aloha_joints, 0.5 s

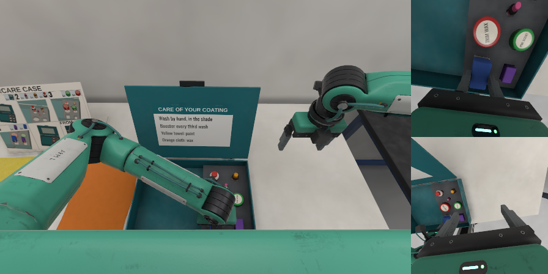R joints 107 63 -116 132 -92 77 -112, 427 -274 321, 1 0 -100, 0 -100 0, 100. L joints 61 10 -112 118 51 -82 115, 268 -34 93, 0 -1 -100, -2 -100 1, 39. Torso joints 807. Base. Head 0 54. Camera 128 -2 788, 58 0 -82, 0 -100 0
[1.059, 0.178, -1.962, 2.056, 0.890, -1.424, 2.008, 0.35, 1.865, 1.092, -2.024, 2.296, -1.611, 1.339, -1.962, 0.91, 0.807, 0.000, 0.000, 0.000, -0.002, 0.951]

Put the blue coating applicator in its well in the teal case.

[1.050, 0.179, -1.970, 2.051, 0.877, -1.419, 2.009, 0.28, 1.865, 1.091, -2.023, 2.296, -1.610, 1.340, -1.961, 0.91, 0.807, 0.000, 0.000, 0.000, -0.002, 0.951]
